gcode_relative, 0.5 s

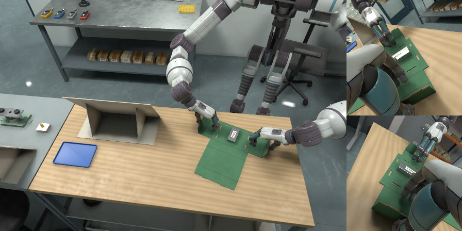R 630 -158 26, 0 13 -99, 0 99 13, 52, tips 21 21 154, 30 93 155, 6 93 154. L 628 137 26, 0 -14 -99, 0 99 -14, 51, tips 21 -22 153, 29 -93 155, 6 -93 154. Base. Camera 1416 73 1042, -57 -32 -76, -46 89 -3

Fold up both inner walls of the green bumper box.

T1 G91 G1 X0.2 Y4.8 Z16.0 A5.5 B0.0 C-0.2 S49.1
T1 M100 (thumb) 0.5 1.0 -0.8
T2 G91 G1 X0.8 Y-4.9 Z17.1 A-5.4 B-0.2 C0.4 S49.3
